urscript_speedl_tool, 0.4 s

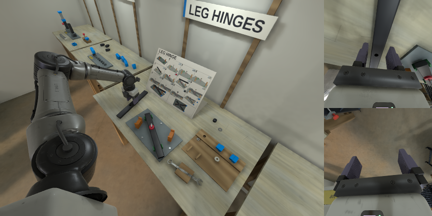R 264 389 -359, 0 100 0, 37 0 -93, 94. L -195 614 606, 0 100 0, 84 0 -55, 47. Base. Head 68 49. Camera 647, 0 75 66, 100 0 0

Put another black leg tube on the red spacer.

speedl(in_tool([0.000, 0.000, 0.000, 0.00, 0.00, 0.00]), a=5) # right
rq_move(0) # right
speedl(in_tool([0.002, 0.001, 0.058, 0.00, 0.00, 0.00]), a=5) # left
rq_move(129) # left
set_base([0.000, 0.000, 0.000])
set_head([0.00, 0.00])
